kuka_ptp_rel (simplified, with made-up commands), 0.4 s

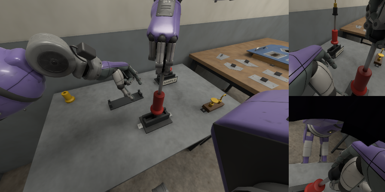R joints -7 126 57 102 155 -97 -93, 378 -201 289, 0 -1 -100, -74 67 0, 24, tips 13 26 124, 25 66 126, 6 65 125, -10 40 61. L joints 117 26 -75 110 87 -53 49, 432 -134 196, -39 -42 -82, -70 71 -3, 44, tips 15 -6 124, 15 -87 125, 6 -44 74, -10 -40 66. Torso joints 303. Base. Camera 189 -38 425, 61 -33 -72, -48 -88 0

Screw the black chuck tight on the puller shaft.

R: PTP_REL {A1 15.27, A2 -13.05, A3 -8.84, A4 12.92, A5 -10.34, A6 20.56, A7 40.92}
R: GRIP(9.1)
R: SET_thumb({thumb_x 1.6, thumb_y 4.4, thumb_z -2.2})
R: SET_index({index_x -0.9, index_y -3.1, index_z -1.1})
R: SET_middle({middle_x 0.1, middle_y -1.9, middle_z -1.0})
R: SET_ring({ring_x 0.0, ring_y 1.2, ring_z -2.7})
L: GRIP(44.3)
